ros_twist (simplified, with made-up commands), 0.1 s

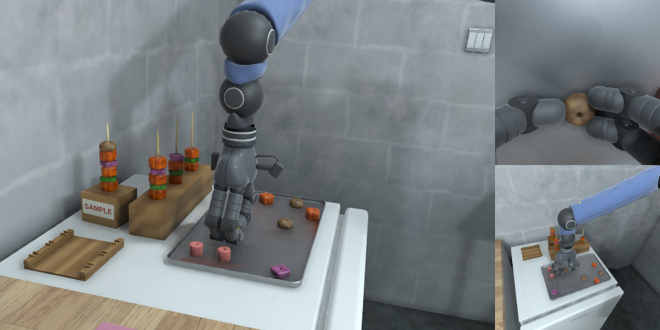R 716 -125 9, 0 0 -100, 25 97 0, 18, tips 0 -22 158, 15 18 159, -15 18 160. Base. Camera 625 708 419, 8 -95 -31, -99 -11 6

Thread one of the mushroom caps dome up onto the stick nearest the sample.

twist: {linear: {x: 0.006, y: -0.001, z: 0.132}, angular: {x: 0.00, y: 0.00, z: 0.00}}
gripper: {position: 0.003}
thumb: {thumb_x: 0.000, thumb_y: 0.013, thumb_z: -0.003}
index: {index_x: 0.000, index_y: -0.012, index_z: 0.001}
middle: {middle_x: 0.000, middle_y: 0.000, middle_z: 0.000}
cmd_vel: {linear: {x: 0.000, y: 0.000}, angular: {z: 0.00}}
